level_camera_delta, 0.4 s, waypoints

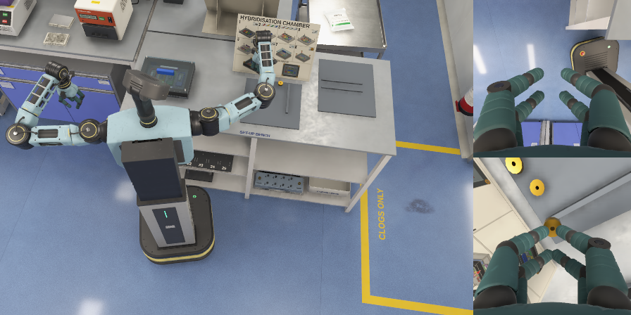R 160 1550 1371, 0 100 0, -59 0 -80, 8, tips 18 -11 131, 19 13 131, -19 6 128, -19 -6 128. L -710 1499 1105, 0 100 0, 99 0 -14, 21, tips 19 19 131, 19 -19 131, -19 -19 131, -19 18 131. Base. Camera 1660, 2 88 48, 100 -3 0

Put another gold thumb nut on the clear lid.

R353482465499485500492t500511496i500483492m500491495r500509496 L500500500500500500501t500500500i500500501m500500500r500500500 B500500500
